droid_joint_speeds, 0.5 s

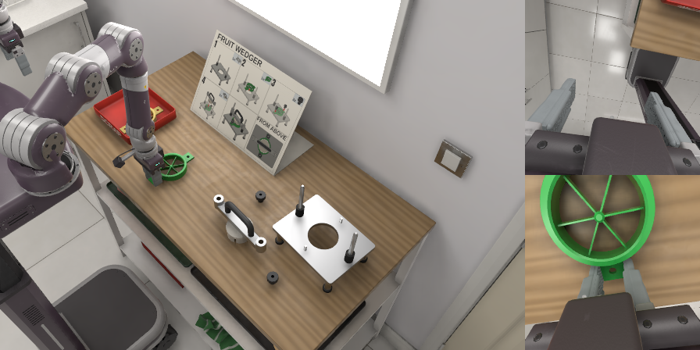R joints -21 75 10 104 1 -9 20, 349 -80 915, 0 0 -100, -1 -100 0, 29. L joints 50 8 40 116 0 15 -49, 239 399 1155, 0 1 -100, 0 -100 -1, 94. Torso joints 970. Base. Camera -91 -1000 2129, 44 44 -78, 71 -70 0

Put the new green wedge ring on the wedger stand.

[0.29, -0.52, -0.07, 0.28, -0.13, 0.31, -0.12, 0.99, 0.00, 0.00, 0.00, 0.00, 0.00, 0.00, 0.00, 0.00, 0.000, 0.000, 0.000, 0.000]
